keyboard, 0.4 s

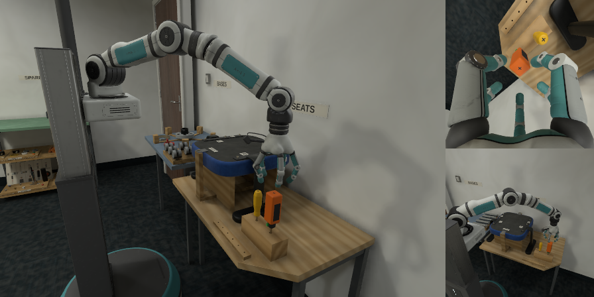R 172 323 734, -1 100 0, 95 0 32, 75, tips 0 -49 147, 42 -14 147, 26 36 147, -26 36 147, -43 -14 147. Base. Camera 608, 0 30 96, 100 -1 0

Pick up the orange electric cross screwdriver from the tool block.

> d1 f5 x7 thumb 0 3 0 index -4 2 -1 middle -2 -3 -1 ring 2 -3 -1 little 4 1 -1
